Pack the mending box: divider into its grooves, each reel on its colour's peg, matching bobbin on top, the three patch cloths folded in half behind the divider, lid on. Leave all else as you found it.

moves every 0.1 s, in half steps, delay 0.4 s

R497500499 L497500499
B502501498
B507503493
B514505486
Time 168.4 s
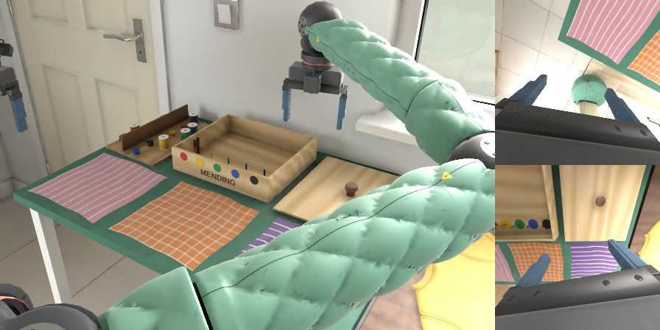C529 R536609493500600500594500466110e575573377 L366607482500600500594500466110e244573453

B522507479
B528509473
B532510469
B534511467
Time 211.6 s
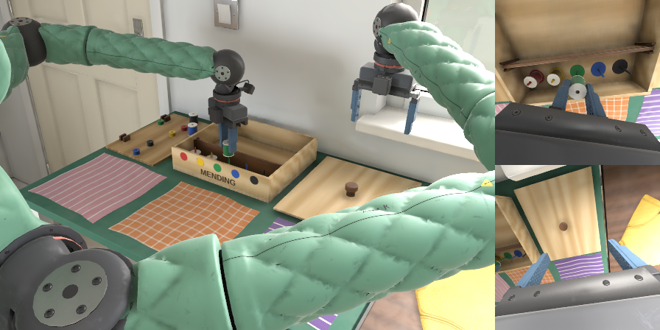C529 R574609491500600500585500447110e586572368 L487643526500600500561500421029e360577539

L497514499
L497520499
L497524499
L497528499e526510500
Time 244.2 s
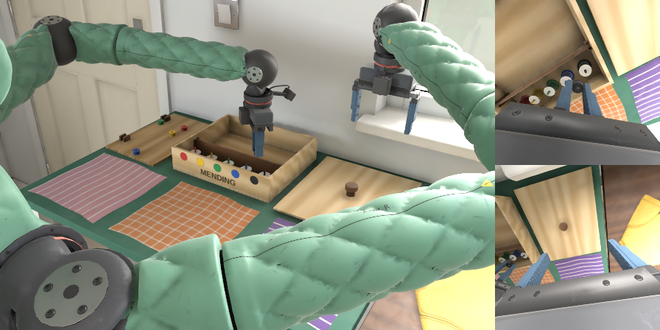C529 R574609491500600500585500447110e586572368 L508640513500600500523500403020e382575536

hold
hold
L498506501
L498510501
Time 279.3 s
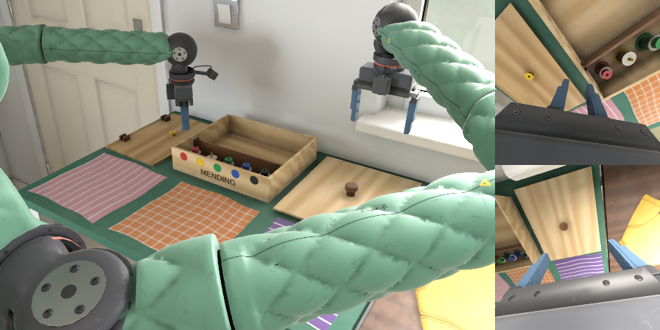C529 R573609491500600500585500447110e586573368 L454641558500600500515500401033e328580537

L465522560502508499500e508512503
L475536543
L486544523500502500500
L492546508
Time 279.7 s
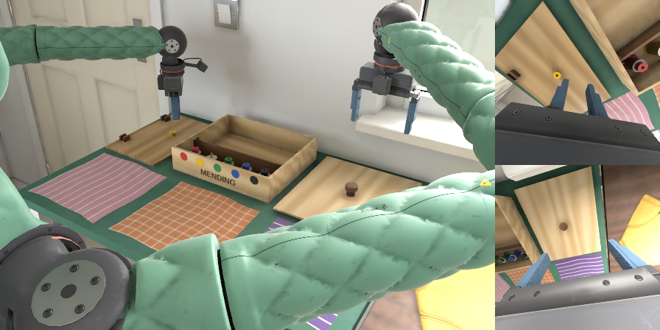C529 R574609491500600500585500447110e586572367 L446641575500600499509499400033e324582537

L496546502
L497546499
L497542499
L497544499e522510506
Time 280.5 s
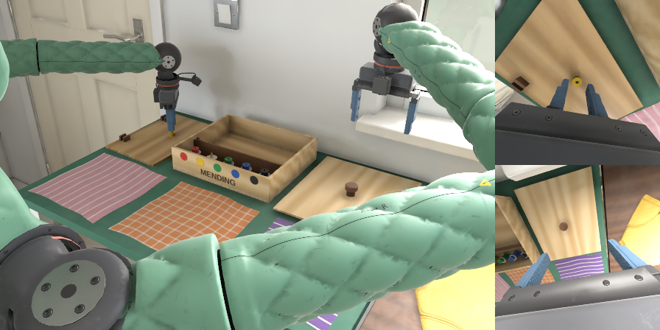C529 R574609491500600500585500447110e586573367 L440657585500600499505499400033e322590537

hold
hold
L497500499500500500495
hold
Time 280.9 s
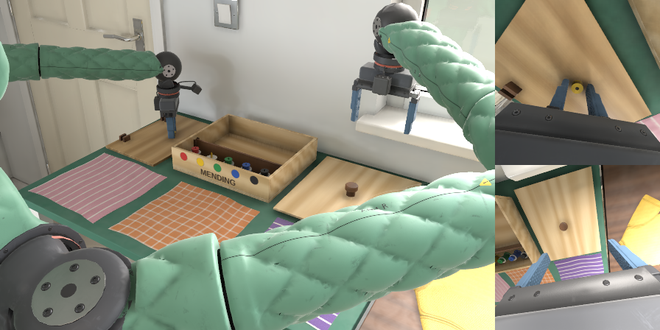C529 R574609491500600500585500447110e586572367 L440662585500600500505500400033e323591537

L497500499500500500495
L497500499500500500495
hold
L497500499500500500495
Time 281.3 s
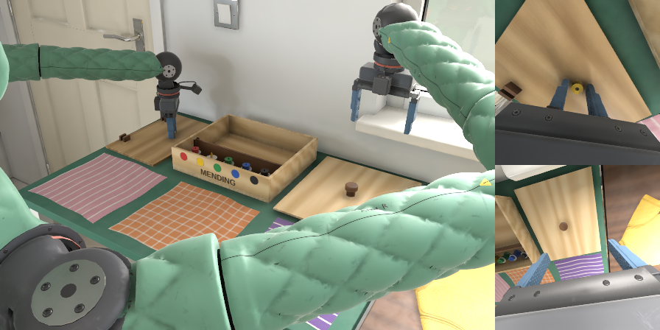C529 R574609491500600500585500447110e586572367 L440662585500600500505500400033e323591537

L498500501500500500495
hold
L497500499500500500495
hold
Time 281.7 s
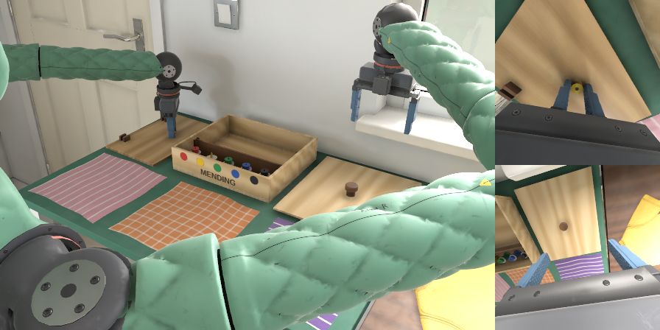C529 R574609491500600500585500447110e586572367 L440662585500600500505500400023e323591537

L497500499502500499495
hold
hold
L497492499
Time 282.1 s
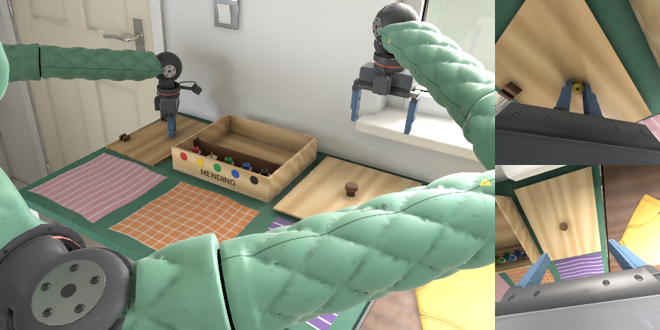C529 R574609491500600500585500447110e586572367 L440662585500600499505499400020e323591537

L497480499
L498462501
L498448501
L498436501500500500504e518472501
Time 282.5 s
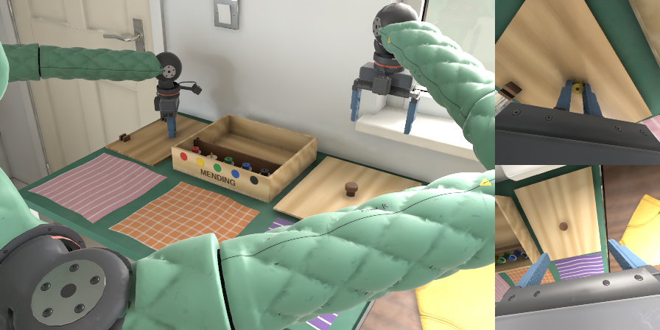C529 R574609491500600500585500447110e586572367 L440662585500600500505500400020e323591537

L498432496498502501500
L505434487
L515440474500504500500
L530462453500510500500
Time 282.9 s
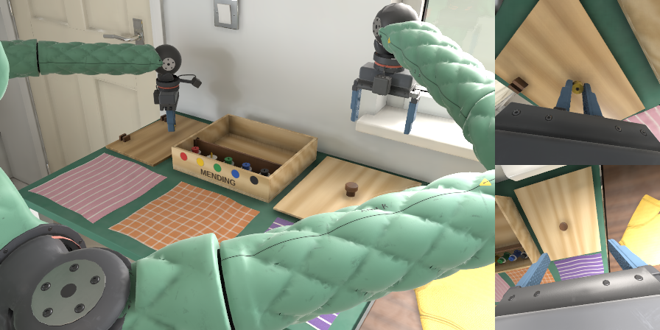C529 R574609491500600500585500447110e586572367 L440655585500600500505500400020e322589537

L544484434500514500500e540486507
L551498425500516500500e542490508
L550500423499514498500e545496509
L548502423497514499500e550500510
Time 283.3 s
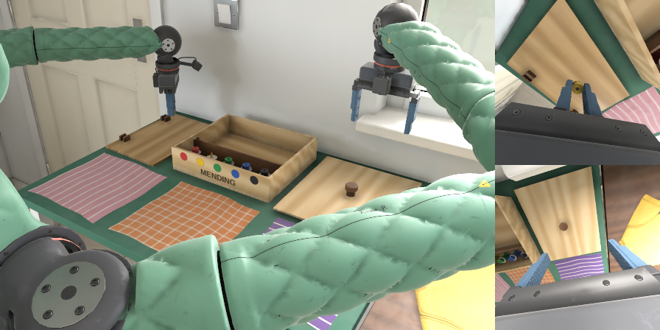C529 R574609491500600500585500447110e586573367 L442641583500600500503500400020e323583536

L550502423498516501500e556496509
L550500423500516500500e558494508
L550500423500514500500e562496509
L549500425500514500500e564496508
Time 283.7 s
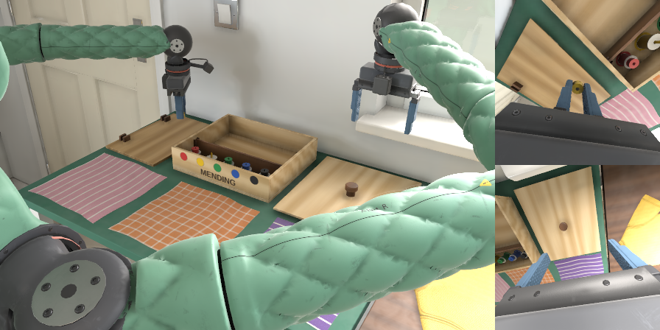C529 R574609491500600500585500447110e586572367 L452639568500600500493500400020e328581537

L549500425499516498500e566498507
L548500428499514498500e565496505
L543504432499512498500
L527518456500508500500
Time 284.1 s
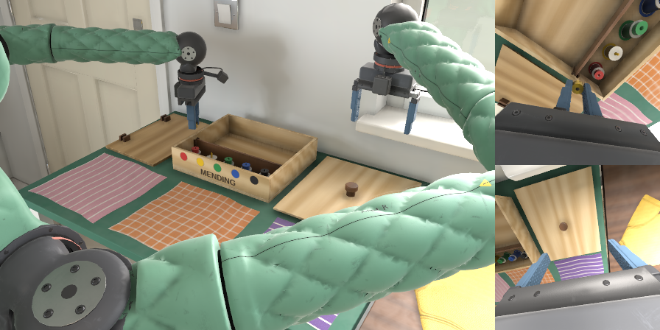C529 R574609491500600500585500447110e586573367 L463640552500600500482500402020e336580538

L514532477
L501532493
L497522497499502498500
L497510499
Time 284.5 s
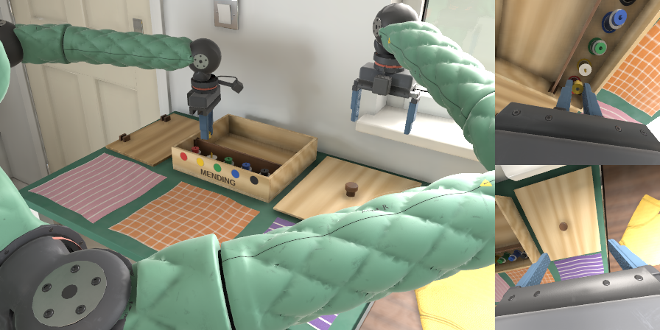C529 R574609491500600500585500447110e586573367 L473640537500600500472500404020e345579539

hold
hold
hold
L496504502
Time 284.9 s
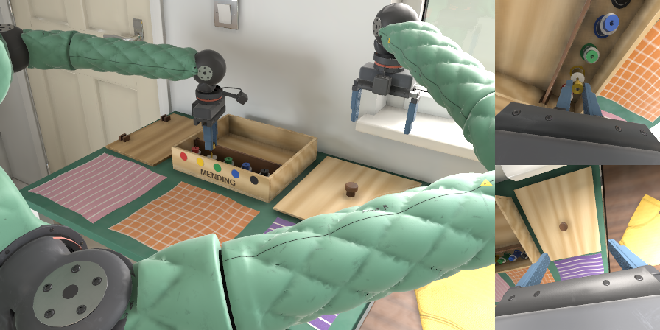C529 R574609491500600500585500447110e586572368 L475646534500600500470500405020e347582540

L496510502
L496514502
L497514499
L497516499
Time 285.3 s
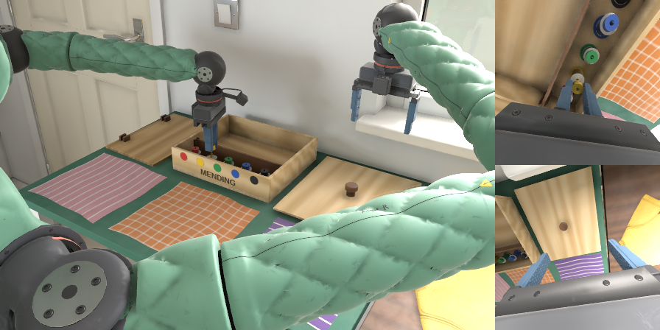C529 R574609491500600500585500447110e586572368 L475646534500600500470500405020e347582540

L497516499
L497516499
L497514499
L497510499
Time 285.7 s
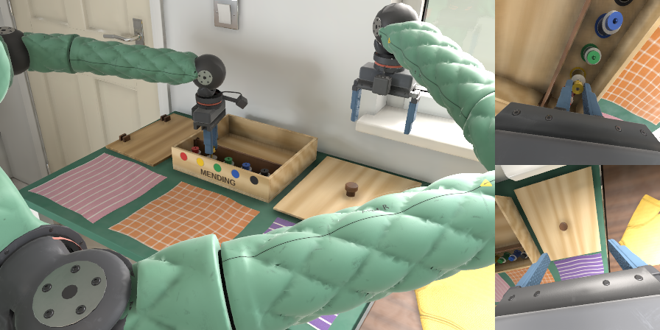C529 R574609491500600500585500447110e586572368 L475649534500600500470500405020e347583540

hold
hold
L496500500500500500510
hold
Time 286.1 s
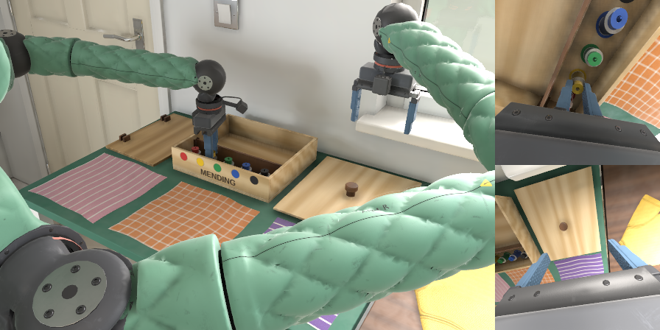C529 R574609491500600500585500447110e586572368 L475652534500600500470500405020e348585540

L498500501
hold
hold
hold
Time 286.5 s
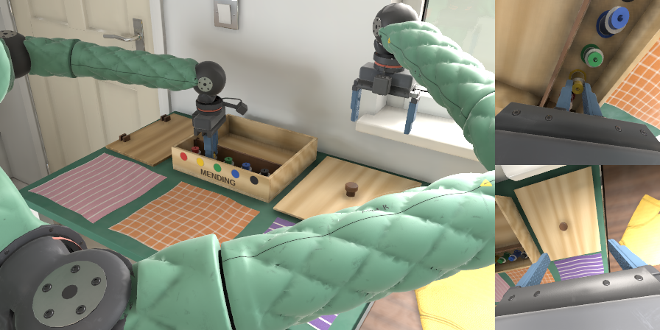C529 R574609491500600500585500447110e586572368 L475653534500600500470500405020e348585540

R490502496500504500500 L497492499e520494500
R478504494500510500494 L497482499e522488500
R462510488500520500500 L497466499e519480499
R448516485500528500489 L495456498
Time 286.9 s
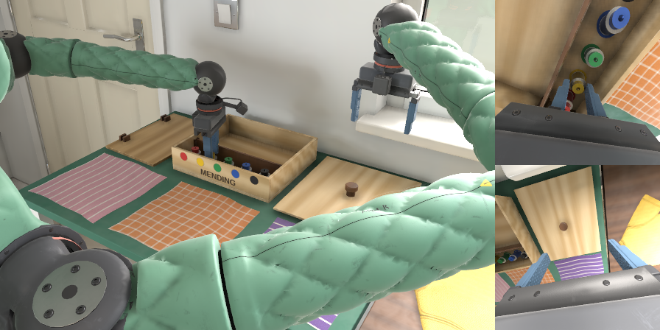C529 R574609491500600500585500447110e586572368 L475653534500600500470500405030e348585540

R439520480500534500500 L493450494
R435520480500536500495 L490454487500502500504
R432522478500536500500 L481466471500508500500
R431522479500536500494 L471484456500510500508
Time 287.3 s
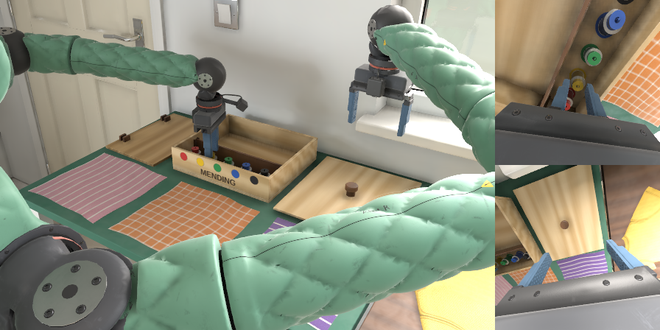C529 R570610490500600500580500440104e586573367 L475649534500600500470500405030e348583540

R431522479500538500500 L465496447500512500500e493494499
R432520478500538500495e501504497 L464498446500512500504
R432522478500536500500e501502497 L465498447500512500500
R433522480500536500495e501506502 L465500447500512500503
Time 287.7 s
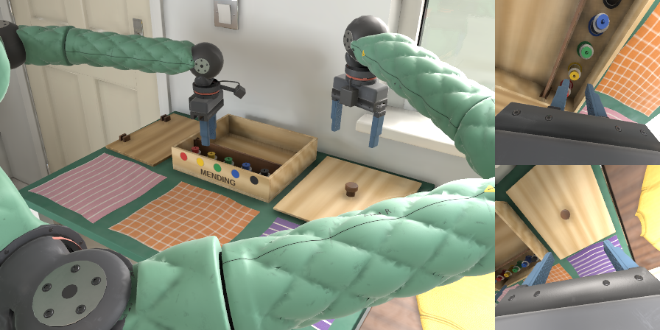C529 R557615486500600500563500422094e587573365 L473640531500600500467500405034e345579539

R433522480500536500500e501506502 L465500447498512501500
R432522478499538503495 L465502447498512501503
R433520480501538502500 L466504449500512500500
R433522480500536500495 L466510449500510500500
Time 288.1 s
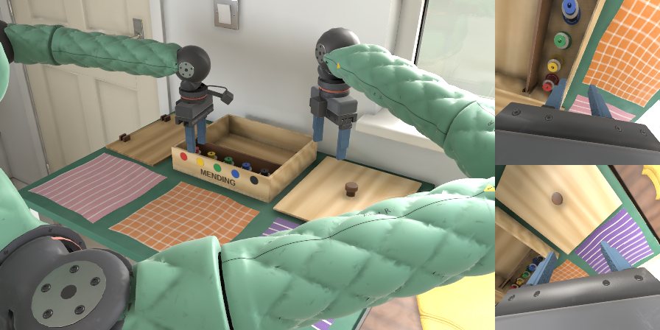C529 R543620481501600500539500408083e587573365 L466639520500600500459500409042e340578539

R432522478500536500500 L468516449500508500500
R433522480500536500494 L470520454500506500500
R432522478500538500500e496500512 L471524458e508506503
R431522479498538501495e495498515 L473530461498504501503e512508504
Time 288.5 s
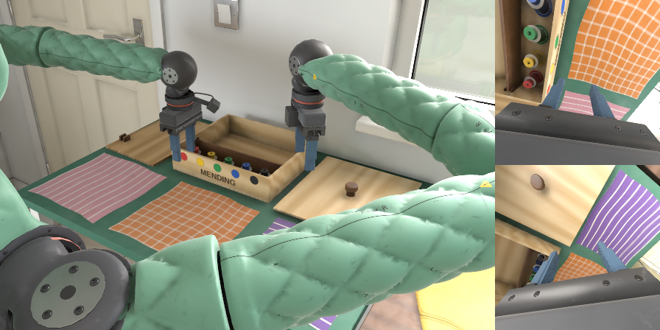C529 R530624477500600500513500401073e586573367 L459640510500600500452500412048e335578538

R432520478500538500500e495500515 L476532463e509510505
R433524480500536500495e498504516 L476534464
R432526478500534500500e496506521 L477536466
R431532479501534502500e493506525 L479538470
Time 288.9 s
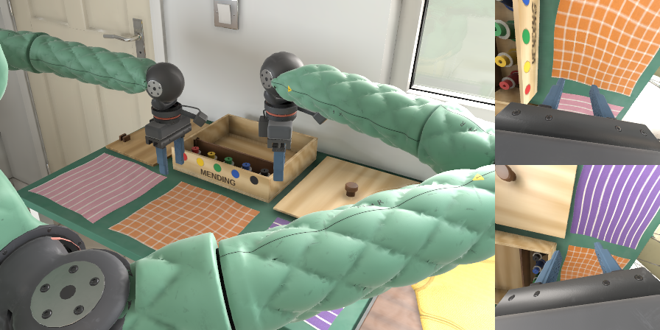C529 R516629473501600500486500401062e585572371 L453644500500600500448500415048e332580538

R436540481501526502500e495514524 L484534478
R446546484500518500500 L490532487
R456548488500510500500 L492532492
R461548490500504500497 L496530495
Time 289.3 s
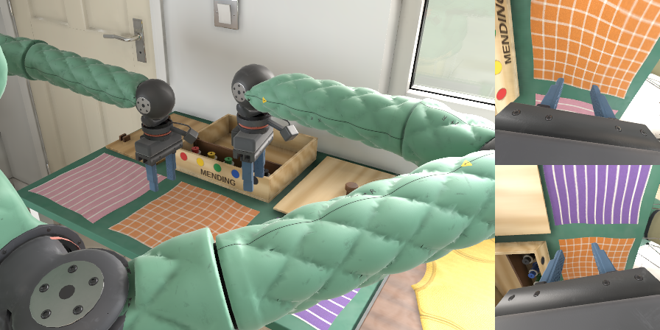C529 R502634469501600500460500408052e584571377 L449651492500600500447500415051e331582538

R469546493500502500497 L497522499
R469550493498500501497 L498518501
R478544494
R483540496e505524502
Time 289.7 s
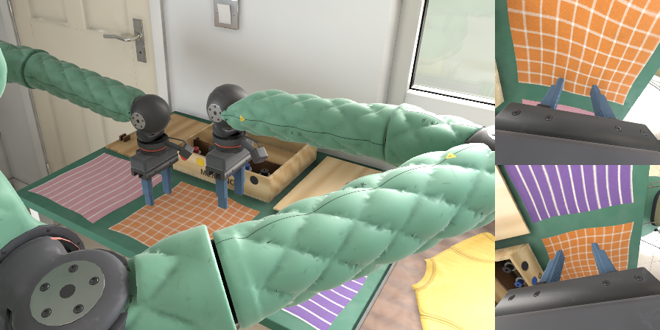C529 R490644466500600500447500415052e582573384 L446658489500600500447500415051e331586538

R490534498e504516498 L497500499
R495530498
R497524499
R498518501
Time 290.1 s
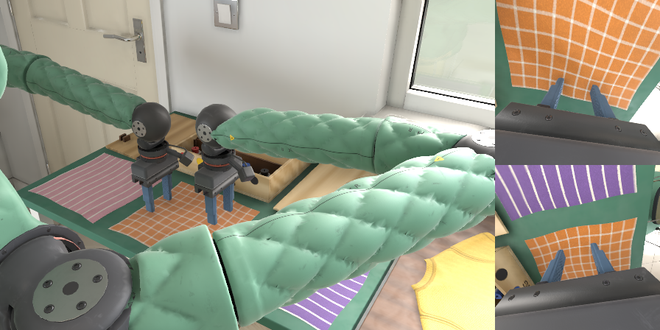C529 R485654464500600499447499415049e581578389 L446662489500600500447499415051e331588539

R498512501
R497504499
hold
hold
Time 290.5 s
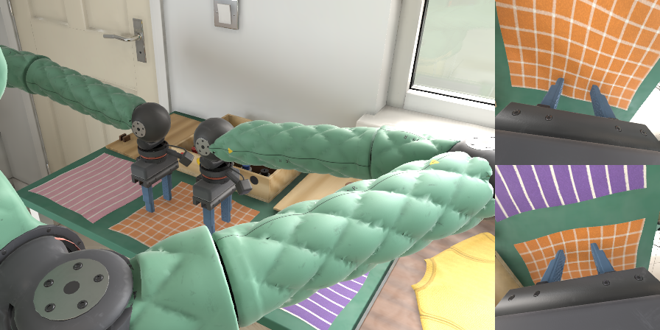C529 R484660464500600499447499415049e581581391 L446662489500600500447500415051e331588539

hold
hold
hold
R496500500
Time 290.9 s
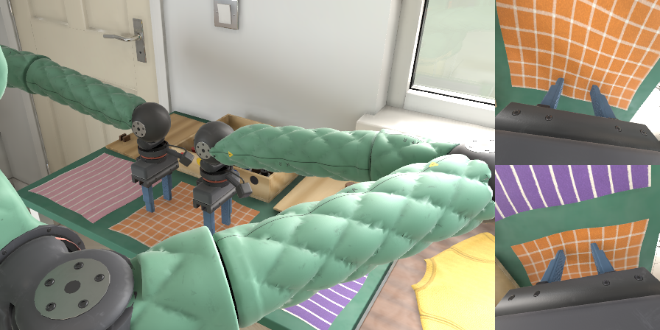C529 R484662464500600499447499415049e581582391 L446662489500600500447500415051e331588539

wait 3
R498502501 L497502499
R500506500502500499500 L499506498
R500508500 L500510500
R499508498 L498510501502500499500
R498508501 L497508499
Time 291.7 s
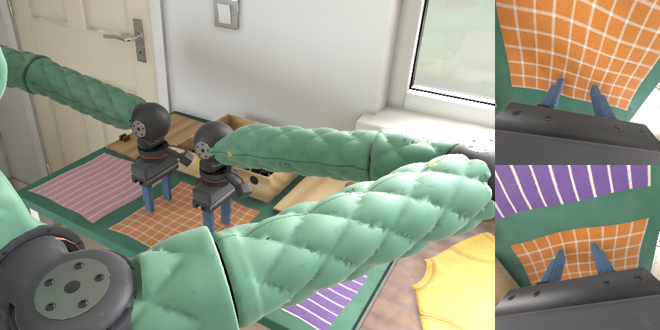C529 R484662464500600499447499415049e580582391 L446662489500600500447500415051e331588539

R498508501 L497506499
L497504499500500500497
R497502499 L497504499500500500496
L498502501500500500509
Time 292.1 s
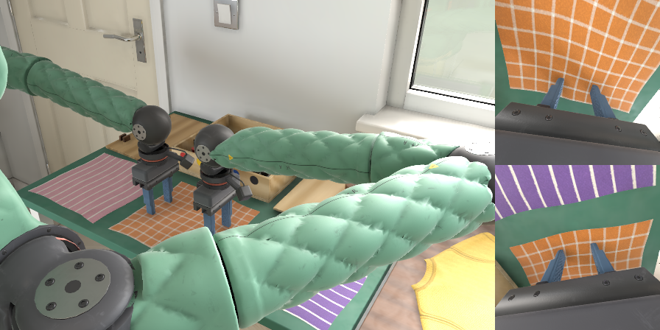C529 R484663464500600500447500415049e581583391 L447664489500600500447500415051e331589539

hold
hold
hold
hold
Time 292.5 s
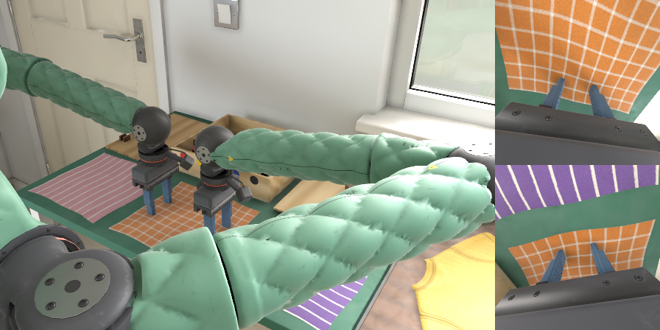C529 R484664464500600500447500415049e581583391 L447664489500600500446500416048e332590539

R497502499500500500494 L497502499500500500494
hold
hold
hold
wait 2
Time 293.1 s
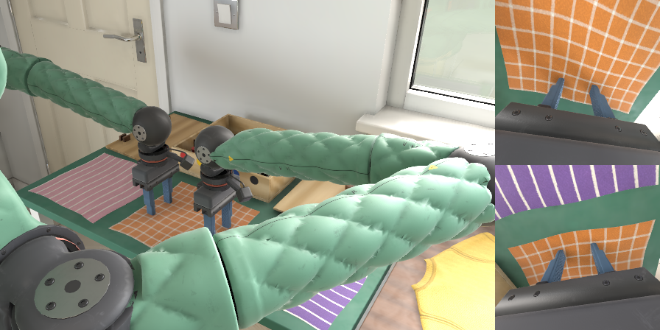C529 R484664464500600500447500415044e581583391 L447664489500600500447500415049e332590539

R497502499500500500494 L497502499500500500493
hold
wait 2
R497502499502500499493 L497502499500500500494
hold
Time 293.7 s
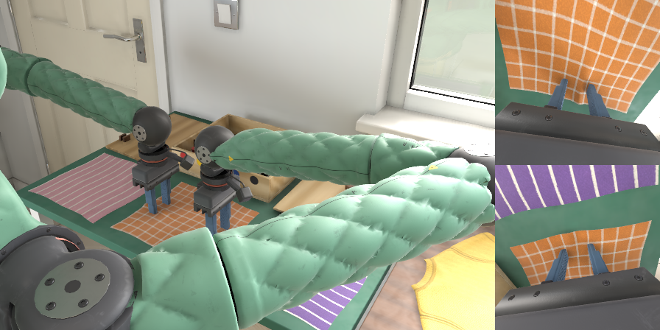C529 R484664464500600500447500415038e581584391 L447664489500600500447500415037e332590539

hold
L497502499499500498497
R498502501500500500493 L497502499499500498493
hold
hold
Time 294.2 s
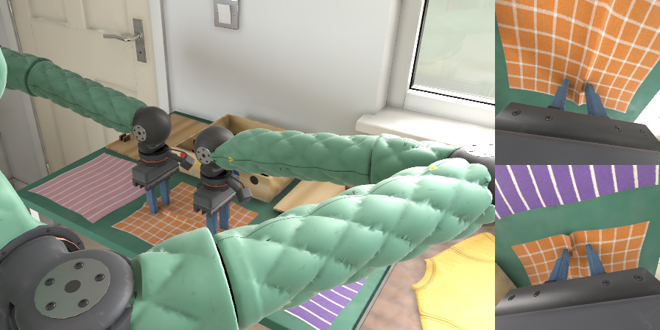C529 R484664464500600501447501415031e581584391 L447664489500600500447500415032e332590539

hold
R500502500499500498494 L498502501500500500493
hold
R497502499
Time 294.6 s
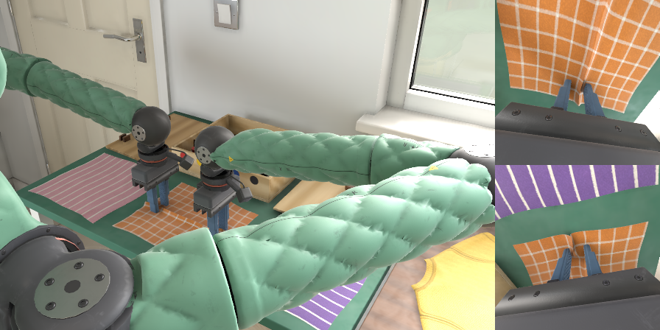C529 R484664464500600500447500415025e581584391 L447664489500600500447500416025e331590539

hold
R497502499500500500493 L497502499500500500494
hold
hold
hold
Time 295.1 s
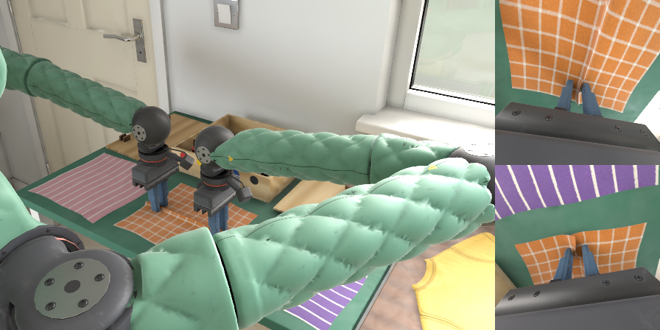C529 R484664464500600500447500415019e581583391 L447664489500600500446500416019e331590539

R497502499500500500495 L497502499500500500495
hold
hold
hold
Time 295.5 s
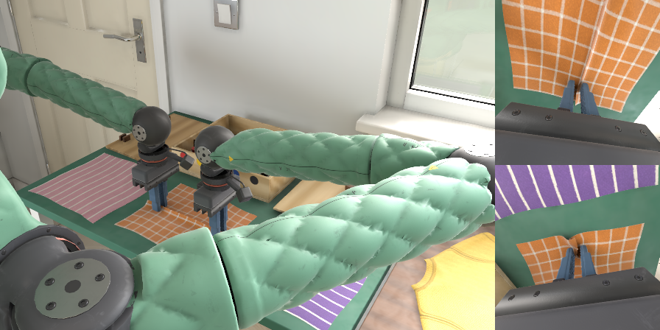C529 R484664464500600500447500415013e581584391 L447664489500600500446500416013e331590539

R497502499500500500495 L498502501500500500495
hold
hold
hold
hold
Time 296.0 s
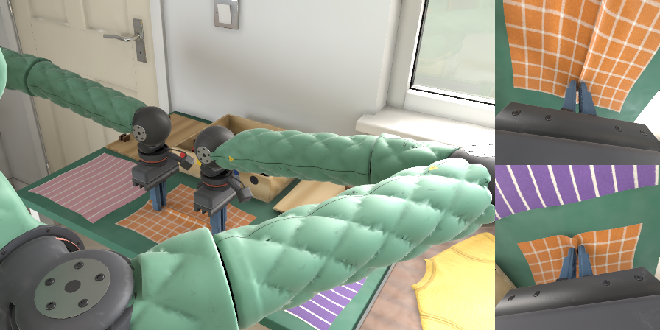C529 R484664464500600500447500415002e581584391 L447664489500600500446500416002e332590539

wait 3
R497498499 L498498501
R497492499 L498492501
R497480499 L497482499
R497470499 L496472500
R498460501 L496462500
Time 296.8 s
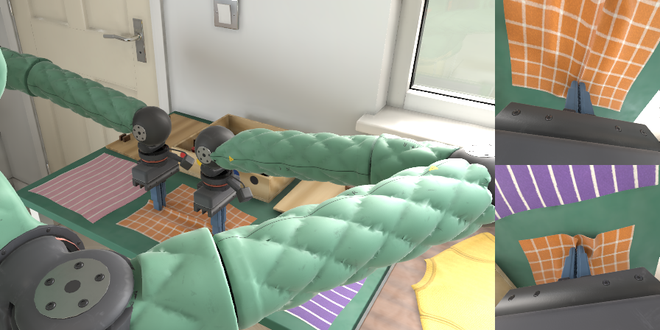C529 R484664464500600500447500415002e581584391 L447664489500600500446500416002e332590539

R498456501e502476484 L497456499e515472500
R497454499 L497454499
R497454499 L498454501
R497456499 L498456501
